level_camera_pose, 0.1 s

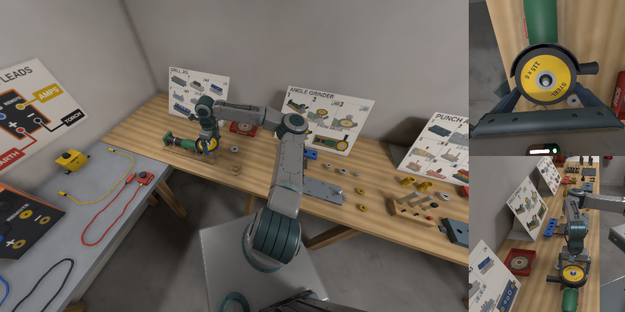R -117 596 545, 0 100 0, 34 0 94, 109. Camera 700, 0 79 62, 100 0 0
R471649386500600500534500594109

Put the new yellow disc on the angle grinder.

R471649386500600500534500594100
